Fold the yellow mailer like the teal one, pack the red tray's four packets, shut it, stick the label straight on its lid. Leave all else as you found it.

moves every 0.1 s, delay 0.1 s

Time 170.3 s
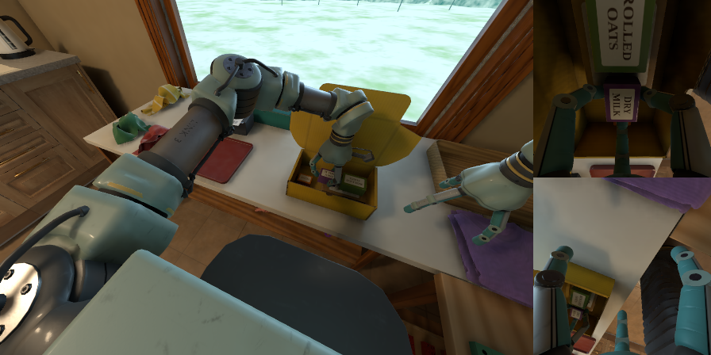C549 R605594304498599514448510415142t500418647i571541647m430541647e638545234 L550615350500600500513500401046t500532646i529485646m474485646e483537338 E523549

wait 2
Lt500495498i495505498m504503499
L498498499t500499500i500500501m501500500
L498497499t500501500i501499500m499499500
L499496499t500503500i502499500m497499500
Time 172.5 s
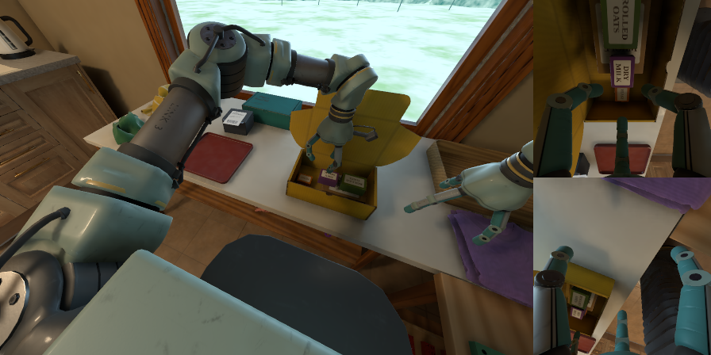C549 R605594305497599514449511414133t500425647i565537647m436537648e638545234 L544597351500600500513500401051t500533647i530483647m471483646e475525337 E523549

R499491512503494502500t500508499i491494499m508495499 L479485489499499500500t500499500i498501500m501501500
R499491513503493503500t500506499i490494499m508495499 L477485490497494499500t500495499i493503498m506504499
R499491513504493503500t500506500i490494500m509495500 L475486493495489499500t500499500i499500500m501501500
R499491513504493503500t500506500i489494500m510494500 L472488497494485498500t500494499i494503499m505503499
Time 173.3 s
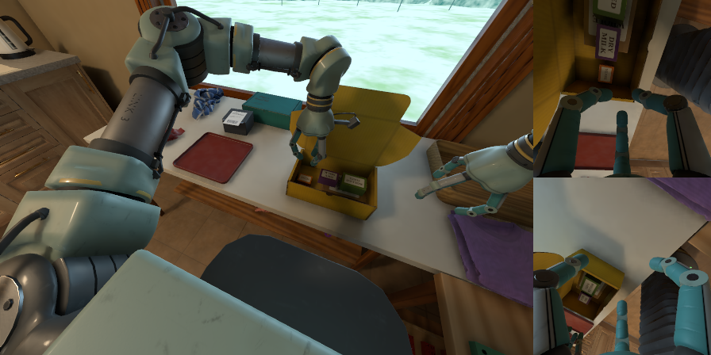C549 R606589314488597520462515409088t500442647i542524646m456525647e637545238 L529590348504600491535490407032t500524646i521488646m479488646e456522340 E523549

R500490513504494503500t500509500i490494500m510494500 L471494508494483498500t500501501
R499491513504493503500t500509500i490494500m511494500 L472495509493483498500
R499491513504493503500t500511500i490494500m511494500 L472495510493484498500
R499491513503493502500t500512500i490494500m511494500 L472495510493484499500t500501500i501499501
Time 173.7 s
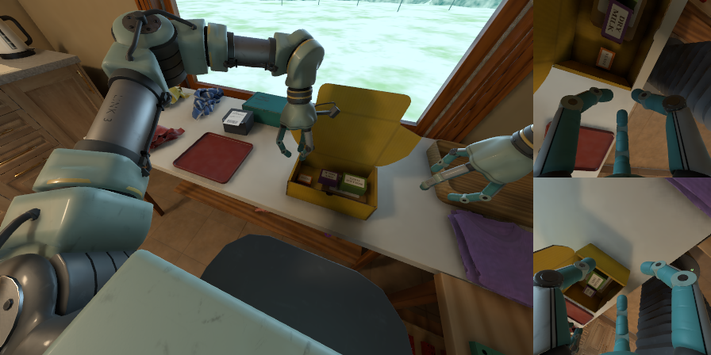C549 R606586319483596523469517407064t500453647i530518646m468519647e637545240 L519588351509598484552482417033t500524646i521488646m479488647e445524340 E523549

R500491513503493502500t500512500i496498500m506496500 L472494511493484499500
R500491513503493502500t500512500i496498500m505497500 L473493512494484498500
R500491513504493503500t500512500i498499500m504498500 L474492512494484498500
R500491513504494503500t500502499i496498499m504498499 L475490513494484498500
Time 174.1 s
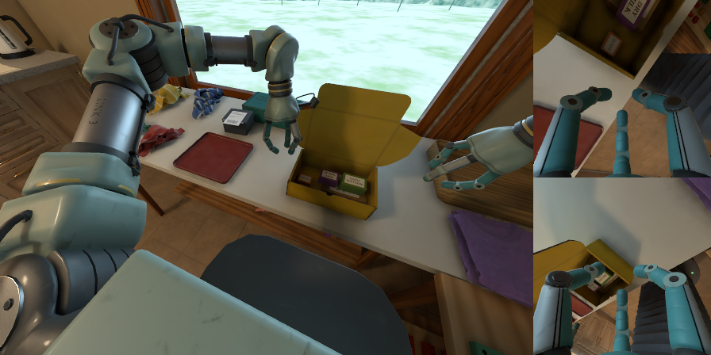C549 R606583324477594525477520405040t500469647i523513646m477513647e636544243 L509586355515596478568474432034t500525647i522487647m478488647e435525340 E523549

R500491513504494503500t500505498i490494497m510494496 L476489513493484498500e482500496
R500491513504493503500t500501500i499499500m502499500 L477488514493484498500
R500491513504493503500t500507499i495497498m506497498 L478487515494483498500
R500490513503493503500t500500501i505502502m496503502 L479486516494483498500
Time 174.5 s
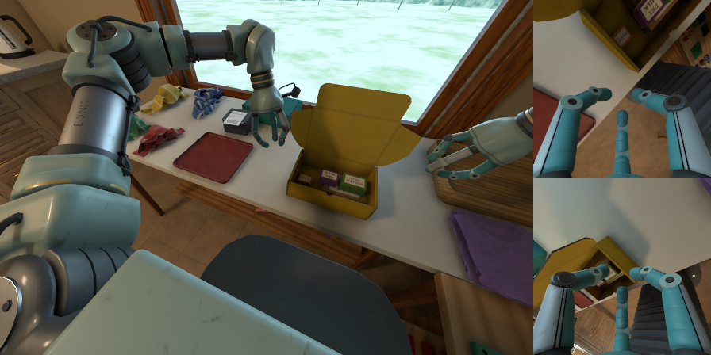C549 R606580329472592527483523404030t500472646i518510645m482510645e634544245 L503583360521594474578468446034t500525647i522487647m478488647e428525338 E523549

R500490513503493503500t500501500i499500500m500500499 L481485516494484498500
R500491513503493503500t500500501i504502502m495502502 L483484518493484498500
R500491513504493503500m497501501 L487483518493484499500
R500491513504494502500 L492483520493484499500
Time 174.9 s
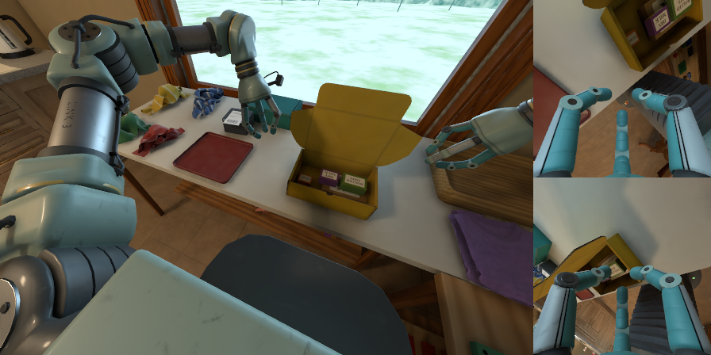C549 R606577333467590528491526404031t500474646i519511646m480511646e633543249 L497578366529592472586463466034t500525647i522487647m478488647e425525337 E523549

R500491513504494502500 L498483520494484498500
R501491513504493503500 L504484520494484498500
R500491513504493503500 L511486519494484498500
R500491513503493503500 L516489517494484498500
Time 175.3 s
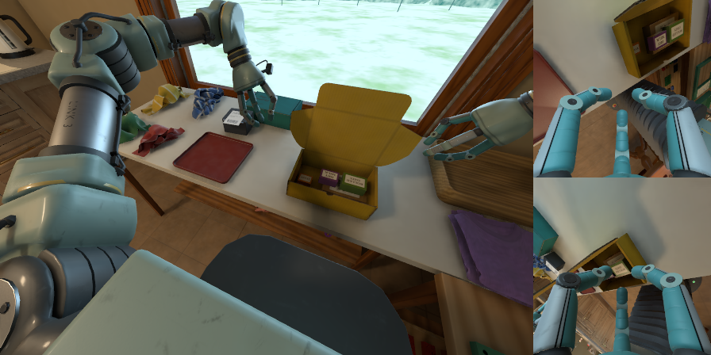C549 R607574339461587529498531405033t500475647i521512647m479512647e630542254 L497572374537588471590458489034t500525647i522487647m478488647e428525338 E523549

R500491512503493503500 L520491516494483498500
R500491512503493503500 L522492514494483498500
R500491512504493503500 L523493513494484498500
R501491513504494502500 L523494512494484498500
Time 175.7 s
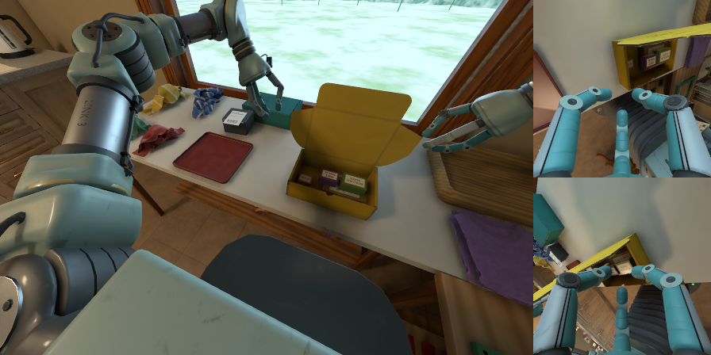C549 R607572343456585529504534406033t500475647i521512647m479512647e627541259 L504569379544586472590457507034t500525647i522487647m478488647e435526340 E523549

R500491513504494502500 L524495511493484498500
R501491513503494502500 L524495511494483498500
R500491513503493503500 L525495510494483498500
R500492513503493503500 L524495510494484498500
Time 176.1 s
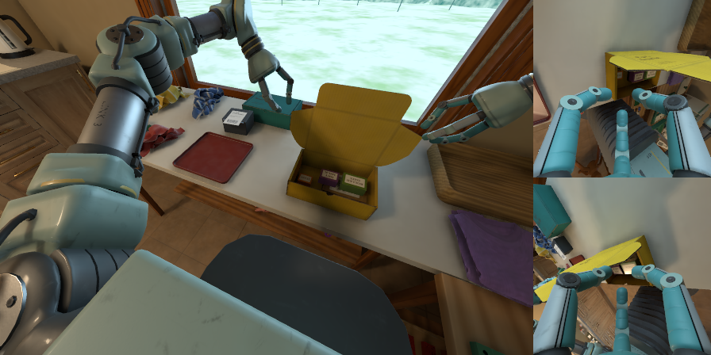C549 R607569348451582528510538408033t500475647i521512647m479512647e623539265 L512568384551583475585456528034t500525647i522487647m478488647e442527341 E523549

R499492512504493503500 L524495510494484498500
R499492510503494502500 L521495509495486498500
R500493508503495502500 L517496506496488498500
R499495504 L510497503497493499500
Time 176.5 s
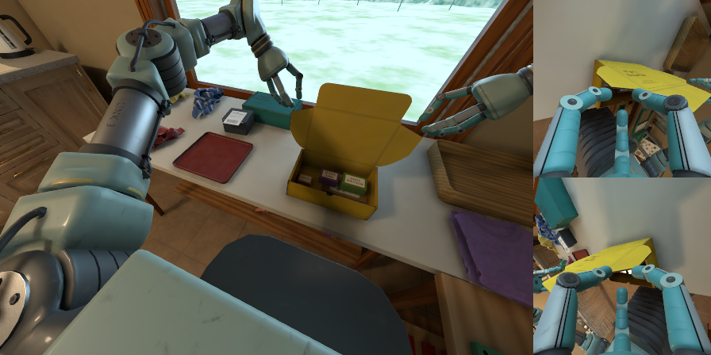C549 R607566353445579527517542411033t500475647i521512647m479512647e616536272 L521566388557580479577457547034t500525647i522487647m478488647e448528342 E523549

hold
hold
hold
hold
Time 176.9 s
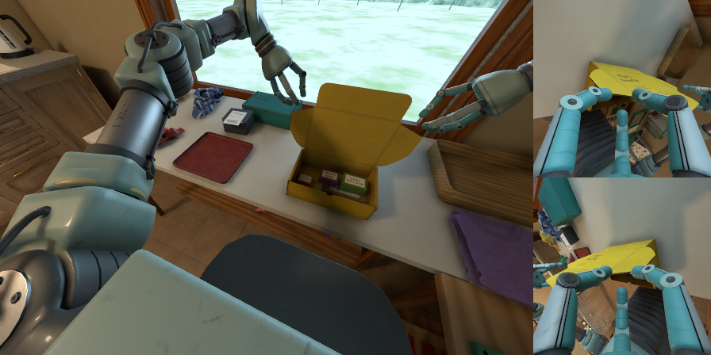C549 R607566354445579527518543411033t500475647i521512647m479512647e615536273 L523566389558579480575458550034t500525647i522487647m478488647e450529342 E523549

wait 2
R497500496 L499500497
hold
R497499496
L499499497
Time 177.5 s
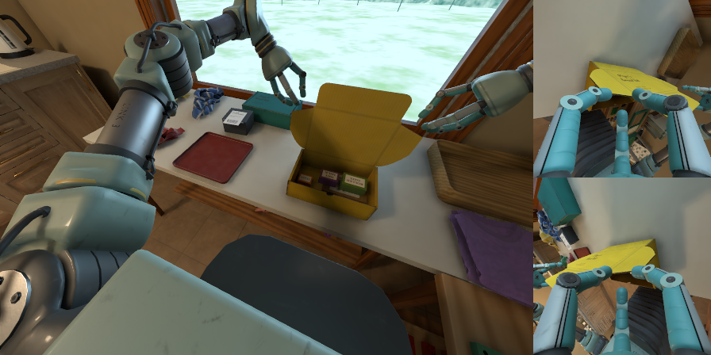C549 R607566353445579527518543411033t500475647i521512647m479512647e616536272 L522566389558579480575458550034t500525647i522487647m478488647e449529342 E523549

hold
hold
R489508501506491497500 L508507494507509497500
R481517505512484494500 L517516490513516495500
R477523507511484494500 L521522488512515496500
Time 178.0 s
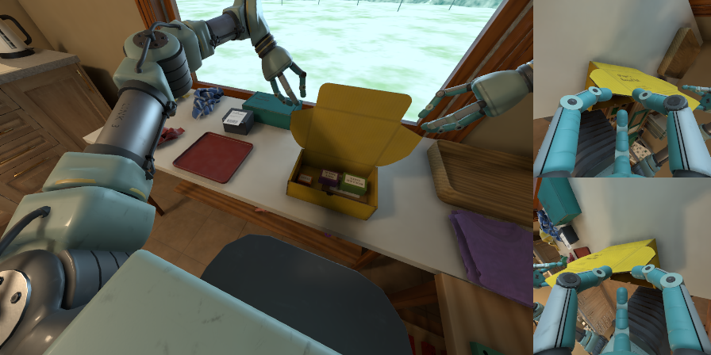C549 R604568354445579527526547416033t500475647i521512647m479512647e616538272 L525568388558579480578453541034t500525647i522487647m478488647e449530342 E523549

R481521507 L519521490
R487515504 L512515494503503499500
R492509501499502501500 L506508496499499500500
R497505498491514505500 L500505497490486503500
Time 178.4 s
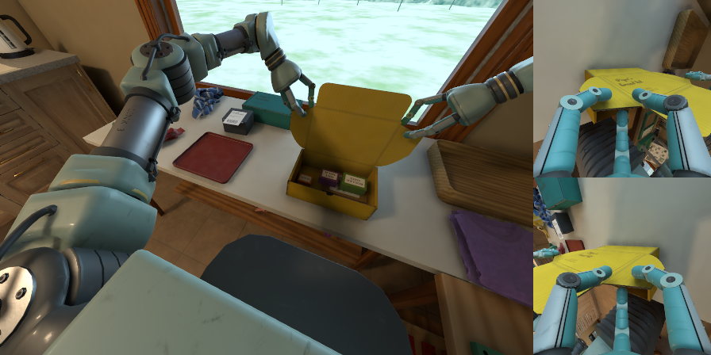C549 R599574357445579527534551421033t500475647i521512647m479512647e617542272 L530574385558579480580449532034t500525647i522487647m478488647e449533343 E523549

R501504496482527509500 L496504498480473506500
R504505495475536513500 L494505499473463509500
R504505494472540514500 L493505499471460510500
R500505491473539514500 L494504494471461510500
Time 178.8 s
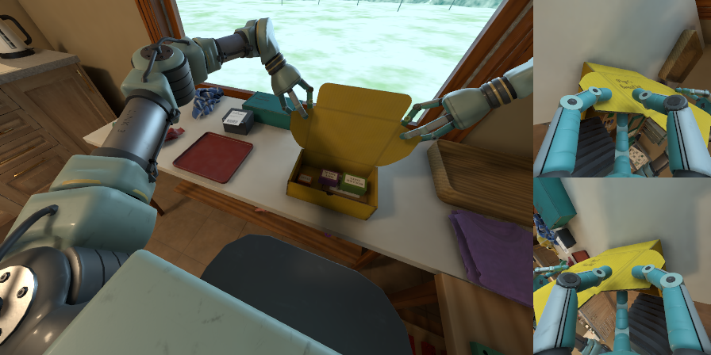C549 R600576356445579527502534406033t500475647i521512647m479512647e618544272 L529576385558579480568466565034t500525647i522487647m478488647e448534343 E523549

R495503488474538513500 L495503489473463509500e492495499
R490503486474538513500i500502500 L498503484472463509500i499499500m501501499
R487502487473538513500 L500502482472461509500
R485502489472539514500i499504500 L502501482471461510500m501503499
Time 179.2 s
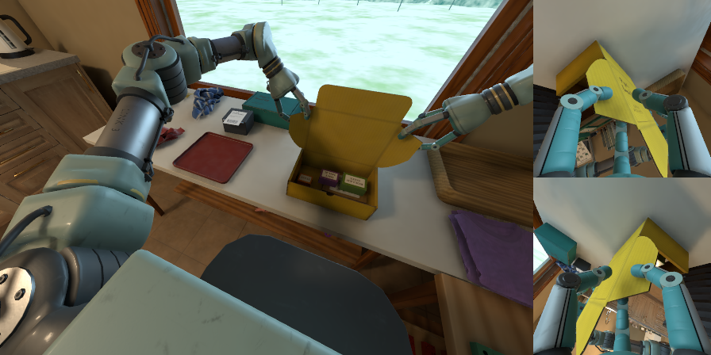C549 R598578352445579528451496413035t500475647i523510647m478514647e622547267 L528578382558579480527504596036t500525647i524490647m478485647e443532342 E523549

R485500491473539514500i498504500 L504500483471461509500i497497500
R485499493474538513500m501497499 L504499485472462509500m501504499
R487498494478532512500 L505498487476467508500
R493497498492511504500i496506499 L504497493492489503500i495495500m501504499
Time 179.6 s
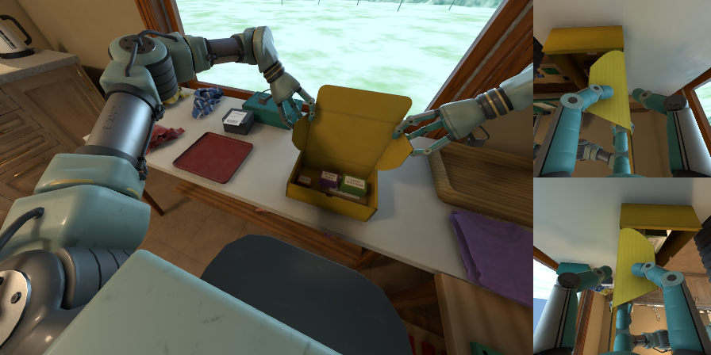C549 R594579350445579528424468443035t500475647i525509647m478513647e624548264 L529579377558579481486533593035t500525647i524491647m478486647e441529341 E523549

R499497502509487496500i495506499 L502498500509513496500
R504497505521469490500i495507500 L501498506522531492500i495494500
R506498506527461487500i495506500 L499498509528539490500i495494499
R507497506531456485500 L500497510533544489500i495495499
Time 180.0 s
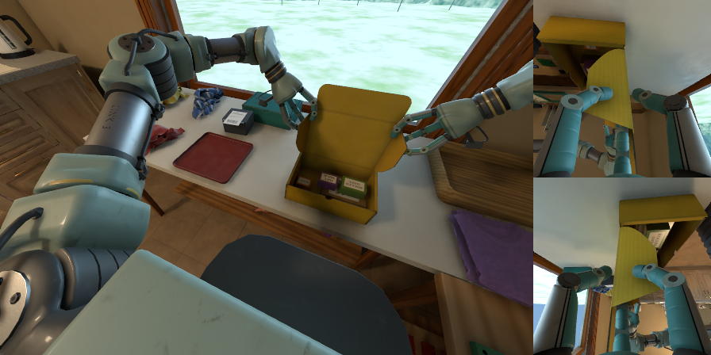C549 R595578351445579527436481426035t500475647i522515647m478512646e623547266 L529578378558579480507520598034t500525647i521487647m478489646e443531342 E523549

R508494506532454484500i497502500 L498493510534546488500
R515481499524466488500i498500500 L488481510525534491500i498498500m501501500
R521468492512484495500i498500500 L479468510512516495500
R517464492497506506500i502497500 L482464507493494498500i502503500m501500500
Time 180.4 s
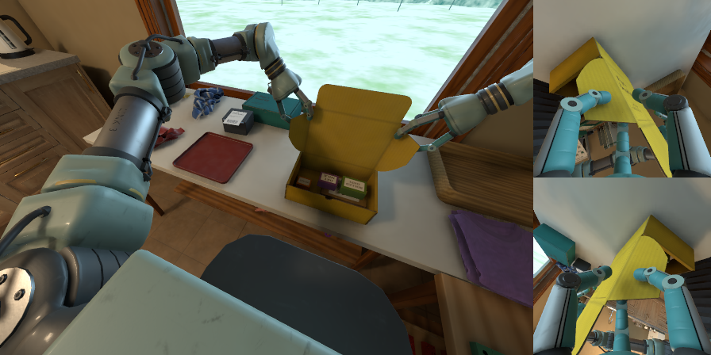C549 R600574352445579527472513405034t500475647i519517646m478512646e621543267 L526574382558579480547487587033t500525647i518483646m478489646e443531342 E523549

R507468497485521516500i503496500 L493469503478479500500i503504500
R499474504477530523500m500501500 L503475501468470500500m500499500
R495478507474533525500 L507477502464467500500
R495477506474534526500 L508477501463466500500m499499500
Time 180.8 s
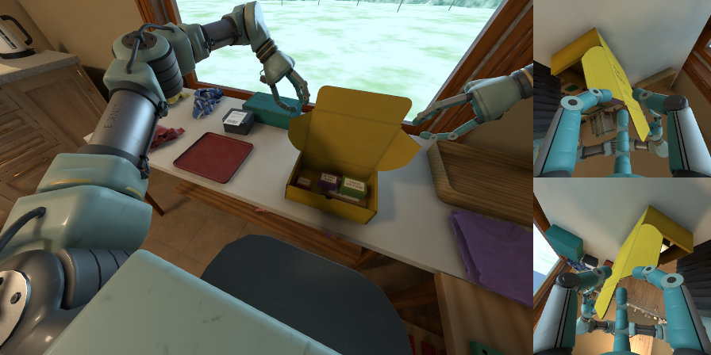C549 R602565353437573528449489415033t500475647i521513647m479512646e618539271 L526565384564573476524511596033t500525647i521487646m479489646e445529342 E523549

R494476504474534526500 L507476500463466500500
R494476503474535526500 L507476499464466500500
R494478503475533524500 L506477499466467500500e493497499
R495485502483523517500 L505484498476477500500
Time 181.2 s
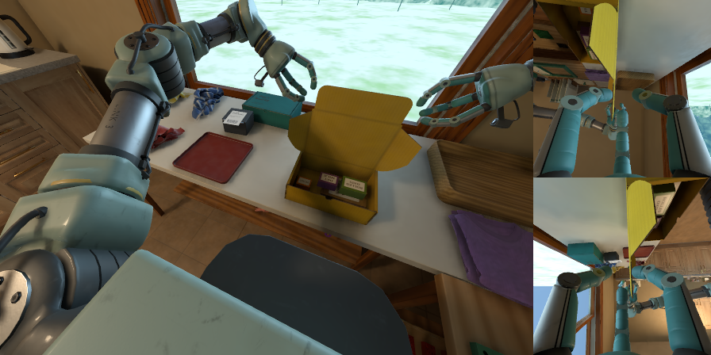C549 R600556355429561535431448450034t500475647i522513647m479512646e619540269 L529557384575562474486552584034t500525647i521487646m478488646e443529341 E523549

R497492500491512509500 L502492498487488500500
L500498499
hold
hold
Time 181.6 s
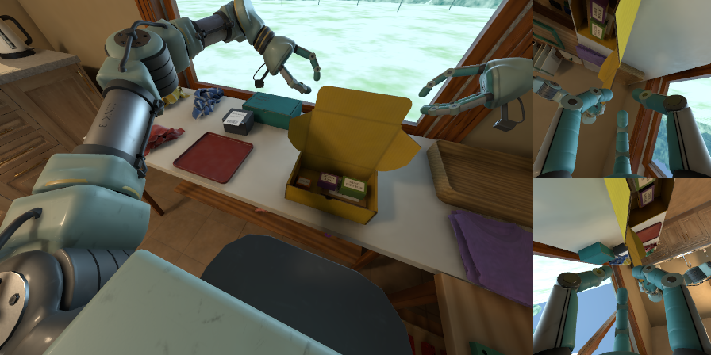C549 R599554356428558539431435468034t500475647i522513647m479512646e620541268 L530554385578558476474565572034t500525647i521487646m478488646e442528341 E523549

hold
R493501494 L500501490
R487504491 L503504484
R481509495 L510509482
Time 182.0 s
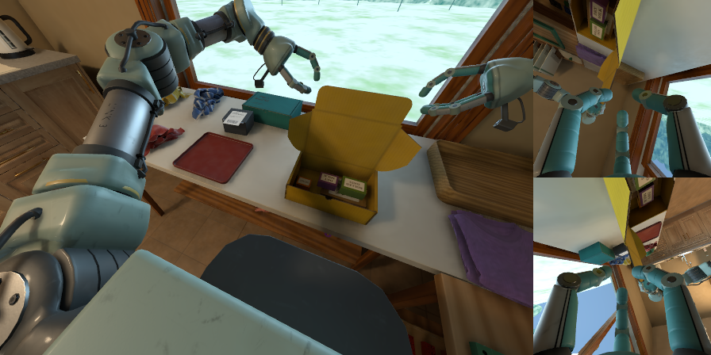C549 R598555355428558539431435468034t500475647i522513647m479512646e622542267 L530555383578558476474565572034t500525647i521487646m478488646e440528341 E523549

R477513502 L517513485
R476516508 L522516489
R478516510 L522516492
R484511507 L516511494
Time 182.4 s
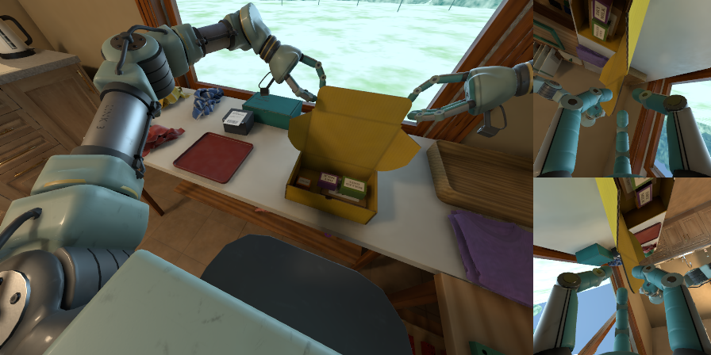C549 R590560357428558539431435468034t500475647i522513647m479512646e622547267 L537560379578558476474565572034t500525647i521487646m478488646e441531342 E523549

R490505503503498499500 L510505495503501499500
R492499499514490492500 L505499494516509495500
R492495498528481485500 L503495494530518491500
R492492497537475479500 L503492493541525489500
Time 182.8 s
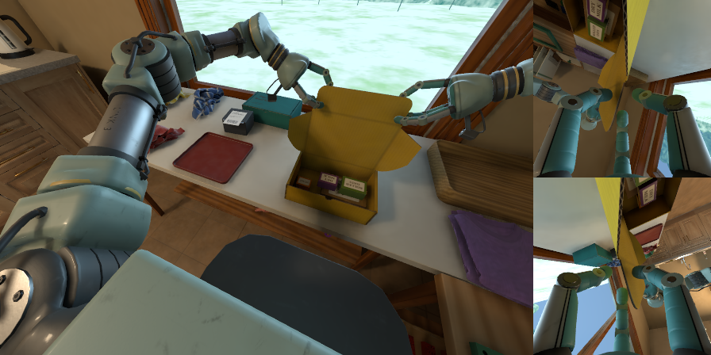C549 R587561358428558539430442458034t500475647i522513647m479512646e622548267 L540561378579557478480558579034t500525647i521487646m478488646e441532342 E523549

R492492496541473477500 L503492492545528488500
R491495491542475474500 L500495487548526489500
R489500485543478473500 L497500481550522490500
R487505481543480471500 L495505477551520491500m501499500
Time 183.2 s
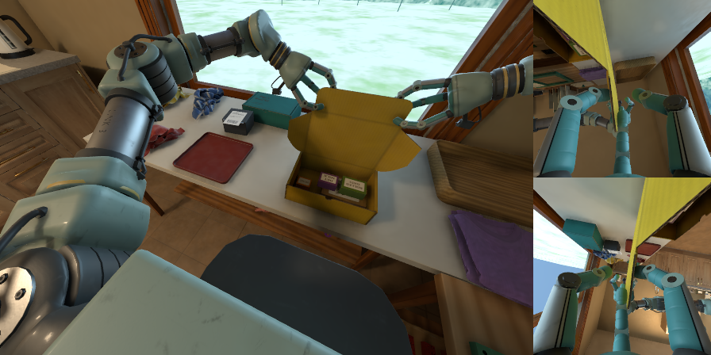C549 R584559356433557547442499418035t500475647i522515647m477510646e626551262 L540560374581557486517501599035t500525647i521485647m477490646e435533342 E523549

R487510480542481470500i500497500m501503501 L496509477551518492500i500503500e469505494
R488514484539482468500i500496500m502504501 L497514480550518494500i500504500m503496500
R490516487537484468500i500495500 L498516484549517496500i500505500
R492516490534485469500i499495499m503504500 L498515487546516498500i500505500m503496501
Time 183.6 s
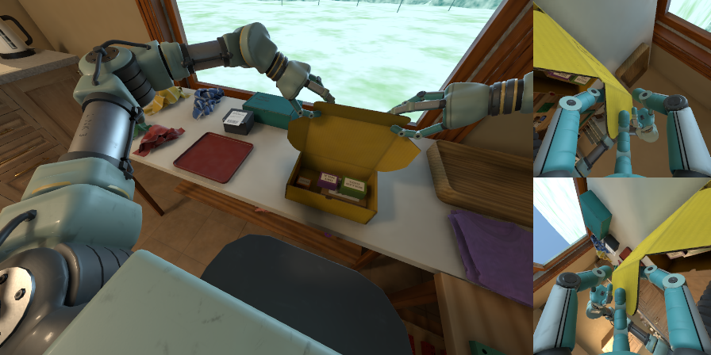C549 R581563351442554560471555422036t500475647i522515647m476511647e632558252 L539563368584554502534445576035t500525647i522485647m477490646e425535340 E523549

R494514491530487470500i499495499m504504500 L498514490542513501500i500505499m503496500
R501510492520496472500i499496499 L493510495534504506500m504495500
R509506493509505473500m505506500 L489505501525494513500m504494500
R513500496493511472500 L488499506515488525500m504493501
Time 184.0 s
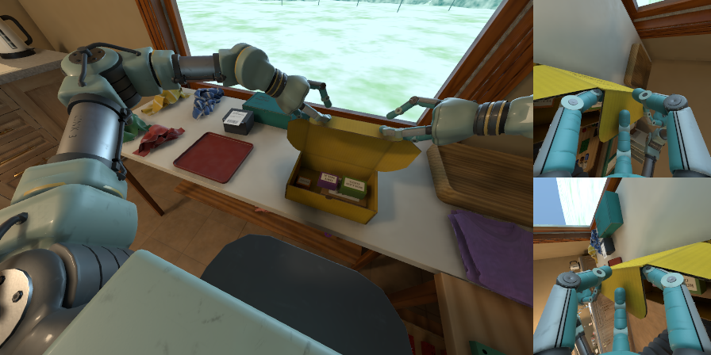C549 R580567349452553570498579439033t500475647i521512647m477509647e634559247 L538567366583553516542421545033t500525647i521488646m477491646e421530338 E523549

R512496500477513469500m505507500 L491495509506487538500m504492501
R508494504464512467500m505508500 L497494509498488549500m504492500
R503493506457510467500m505508499 L502494505492491554500m505492500
R499494504465507475500i499500499 L504496499491494541500i499499500
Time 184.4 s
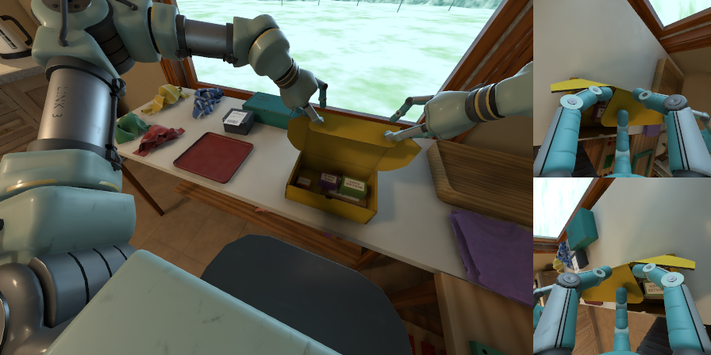C549 R584567349484582555515557419033t500475647i522510646m480514647e625535262 L535567370549582529567443547034t500525647i522490646m479487647e443508333 E523549

Ri500502500m501504500 L503496496494497523500
Li500498500
Rm500502501
L499499498m499498500
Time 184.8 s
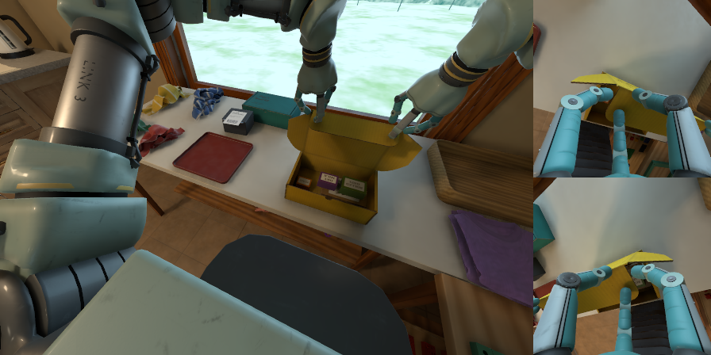C549 R585566349501594534518533407034t500475647i522512646m482517646e616525268 L535566369523594524578467553033t500525647i522488646m482483647e455502330 E523549

Rm499501500
Rm497498500
R500500500t500493500i506504500m490501500 L500500501t500507500i506496500m492496500
R502499501t500485500i513508500m480506500 L499499503t500515500i513492500m482491500
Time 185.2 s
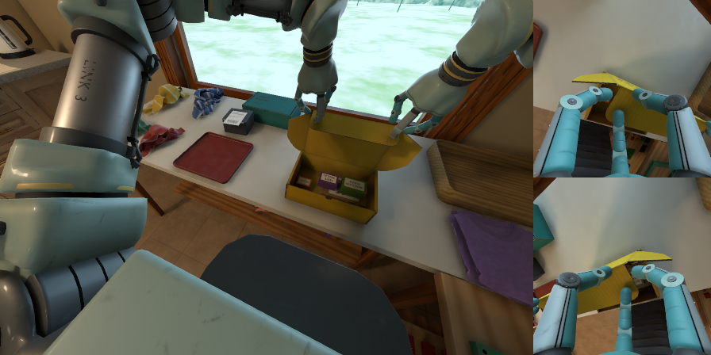C549 R585566349501594534518533407034t500475647i522512646m482517646e616525268 L535566369523594525578467553034t500525647i522488646m482483646e456503330 E523549

R504498503t500481500i517510500m475511500 L499498505t500519500i516490500m474488499
R505497504i513508500m475510499 L498498506m475489499
R505497504m481507499 L499497507m480493499
R505497504m487503499 L498497507i503498500m487498499
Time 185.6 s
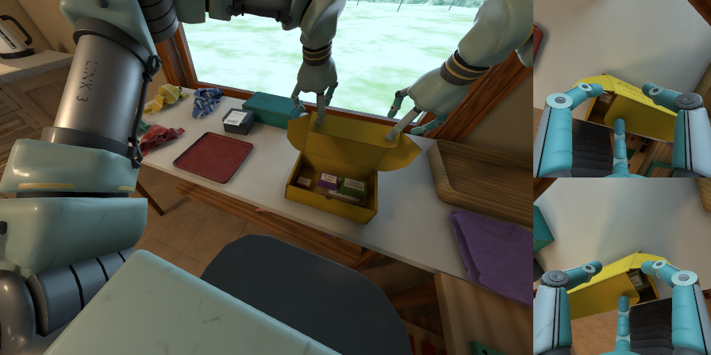C549 R586566350501594534518533407074t500456647i537521646m458526645e616525268 L535566371523594524578467553075t500544647i537479646m459471645e456503330 E523549

R505497504m494501500 L499497507m493501500
R504498503m498499501 L499498505m498504500
R503498502m502498501 L499498504m502505501
Rm505497502 Lm505506501
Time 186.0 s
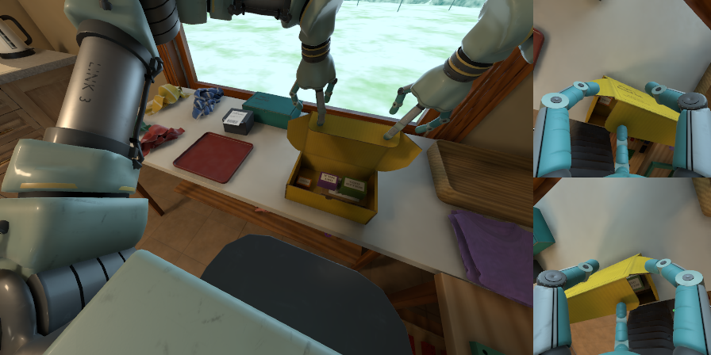C549 R588565351501594534518533407082t500455647i539522646m449527645e616525269 L535565374523594524578468553082t500545647i539478646m450472645e457504331 E523549

Rm508497501 Lm507505502
Rm509498501 Lm509504501
Rm509498501 Lm509503501
Rm508499501 Lm508502501
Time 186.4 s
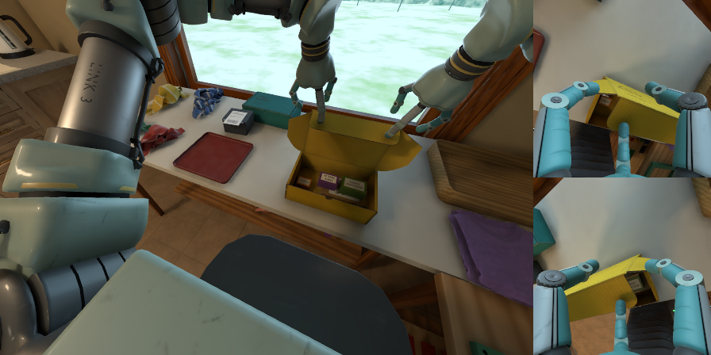C549 R588565352501594534518533407077t500455647i539522646m456523646e616525269 L535565374523594524578467553077t500545647i539478646m455477646e457504331 E523549

Rm507499501 Lm507502501
Rm506500500
Rm504500500 Lm504500500
Lm503499500
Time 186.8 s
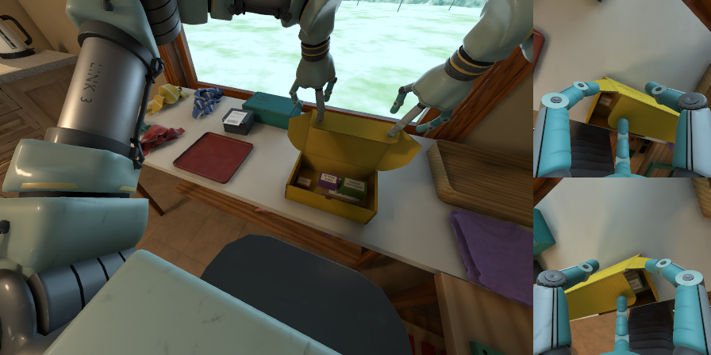C549 R588565352501594534518533407073t500455647i539522646m463522647e616525269 L535565374523594524578467553072t500545647i539478646m462480647e457504331 E523549

Lm502498500
R500501501497500503500m501501500 L500501501497500500500m501498500
R503504505491499511500m500501500 L500505505487501498500m500497500
R505508509485498519500 L501508510477502497500
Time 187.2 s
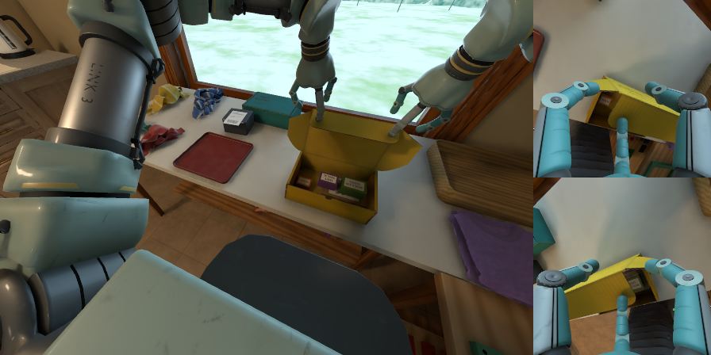C549 R588566352497595530517530406072t500455647i539522646m463522647e615525270 L535565375523595520578470554072t500545647i539478646m463479647e458505332 E523549

R506511510482499525500m499501500 L501511512469501495500m499498500
R505513505480506529500 L498514508465494493500m499498500
R505515498479514531500m499500500 L495515502462486492500
R503515492478521535500m498499500 L492516497459479490500
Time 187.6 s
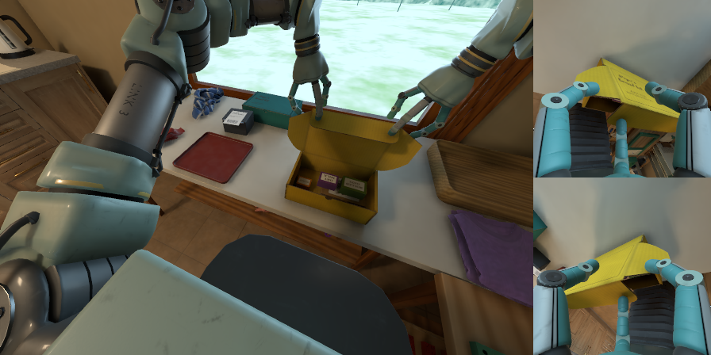C549 R590570353466594509505511401073t500455647i539522646m463524647e607530279 L534570377530594483573489567074t500545647i539478646m462476647e466518337 E523549

R501516489480523538500 L491517492458477487500m499501500
R498518487486522540500m499498500 L492518490461478481500
R494518487493518541500 L494518487466482475500m500503500
R490517487501511542500 L498517484471489468500
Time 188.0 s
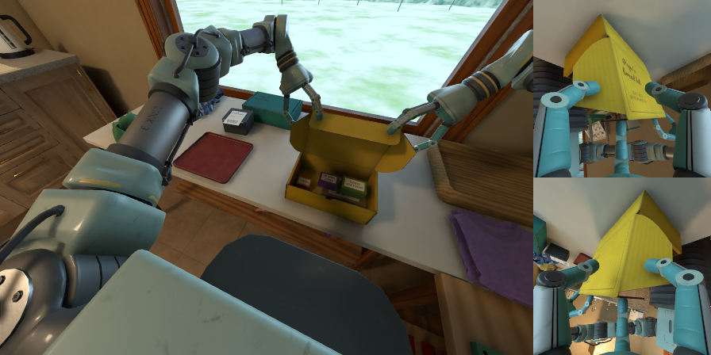C549 R588576350425565507479487403076t500455647i540522646m459525647e610543279 L533576373558566452554513583076t500545647i540478646m459474647e459534343 E523549

R486516485509503537500i499501501m501497500 L500516480479497466500m502505500
R482517477516491521500m502496500 L497516472496508473500i499498501m503505500
R480517470521483504500i498501501 L494517465512517482500e475517500
R478519467524479491500m504497500 L492518461523521490500i499499501m505504500
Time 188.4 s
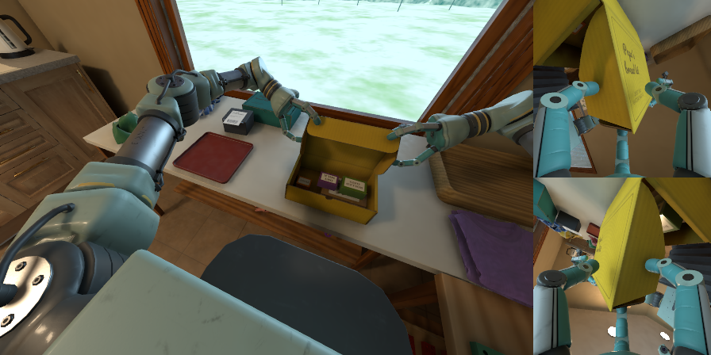C549 R584580344411544509489497401076t500455647i540523647m458523647e620559270 L532580365570544444562503578077t500545647i540477647m458476647e445548344 E523549

R479521468524479485500m505497500 L492522463527521494500m506504500
R481525470525482483500m506497500 L493525467530517495500
R484524475524487484500m507497500 L494524472528513494500i498501500m506504499
R489517484517493489500 L496516482519508495500m507504499
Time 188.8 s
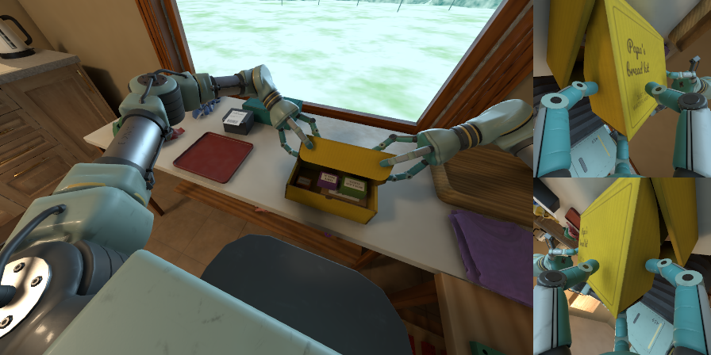C549 R578589334419558504512525404076t500455647i540524647m458522647e626563261 L529589354561558446576475560077t500545647i540476647m458477647e437546344 E523549

R494508492509497494500i498499500m507498500 Li498502500
Rm507498499 L500502497503501499500m507504500
Li497502500
Ri497498499 Lm507503500
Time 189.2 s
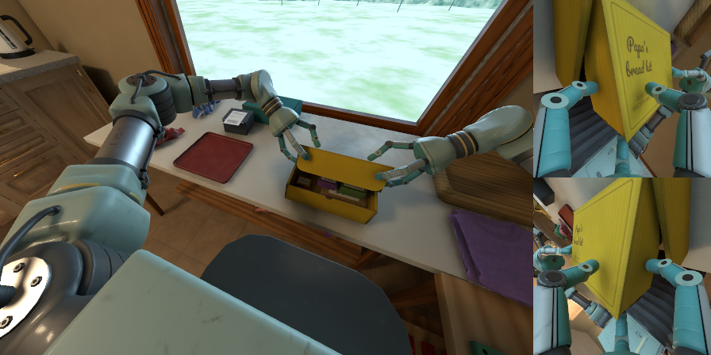C549 R577591332421561507516531406075t500455647i540524647m460522647e628564258 L529591352560561449578469555075t500545647i540476647m460478647e434546344 E523549

Rm507499499 Li497502500
L501499499501500500500i496502500
R497497494505499492500 L498497493509500503500
R493494486510498480500i497497500 L496494485521501507500i496503499
